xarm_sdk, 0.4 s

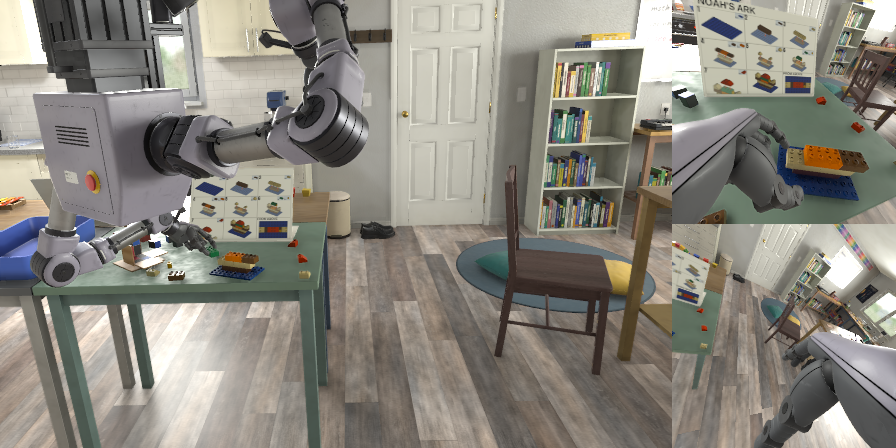R 278 -354 565, 0 0 -100, 100 0 0, 96, tips 15 -12 123, 26 105 124, 5 106 125, -16 106 122, -40 102 103. L 404 250 90, 29 -60 -75, -82 -56 13, 34, tips 15 -12 124, 23 -80 125, 5 -43 73, -11 -40 65, -27 -38 58. Base. Camera -571 -1009 668, 76 57 -31, 59 -81 -3
right.set_servo_cartesian([277.8, -353.6, 564.9, -180.0, -0.1, 90.0])
right.set_gripper_position(850)
right.move_thumb(15.0, -12.1, 123.1)
right.move_index(25.9, 105.4, 124.4)
right.move_middle(5.0, 106.3, 125.3)
right.move_ring(-16.1, 106.2, 121.7)
right.move_little(-39.7, 102.0, 103.2)
left.set_servo_cartesian([403.7, 249.9, 90.2, 170.2, -40.5, -49.3])
left.set_gripper_position(303)
left.move_thumb(14.9, -12.4, 123.9)
left.move_index(23.5, -79.8, 125.3)
left.move_middle(5.0, -43.5, 73.1)
left.move_ring(-11.3, -39.8, 64.9)
left.move_little(-27.1, -37.7, 58.4)
base.move(0.0, 0.0, 0.0)

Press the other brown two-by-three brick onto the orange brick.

right.set_servo_cartesian([278.0, -353.7, 564.7, -180.0, 0.0, 90.0])
left.set_servo_cartesian([338.8, 307.4, 62.7, 171.8, -39.0, -41.5])
left.set_gripper_position(300)
left.move_thumb(14.9, -12.5, 124.0)
left.move_index(23.4, -79.6, 125.3)
left.move_middle(5.0, -43.8, 73.6)
left.move_ring(-11.4, -39.9, 65.6)
left.move_little(-27.1, -37.8, 59.1)
base.move(-0.1, 0.2, 0.0)
